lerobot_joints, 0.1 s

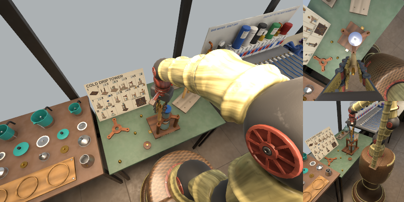R joints 5 -21 29 120 0 52 47, 376 -29 335, 0 0 -100, -79 -62 0, 20. Torso joints 240. Base. Head -23 55. Camera 39 164 961, 53 -22 -82, -39 -92 0
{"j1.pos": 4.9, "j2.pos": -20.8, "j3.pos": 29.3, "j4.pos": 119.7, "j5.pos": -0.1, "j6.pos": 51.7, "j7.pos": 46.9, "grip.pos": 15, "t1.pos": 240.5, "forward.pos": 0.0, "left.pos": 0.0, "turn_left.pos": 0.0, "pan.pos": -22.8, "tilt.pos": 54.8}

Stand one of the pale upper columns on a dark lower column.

{"j1.pos": 4.7, "j2.pos": -20.4, "j3.pos": 31.1, "j4.pos": 120.9, "j5.pos": 0.3, "j6.pos": 48.1, "j7.pos": 46.8, "grip.pos": 8, "t1.pos": 240.6, "forward.pos": -0.1, "left.pos": 0.0, "turn_left.pos": 0.0, "pan.pos": -22.9, "tilt.pos": 54.9}
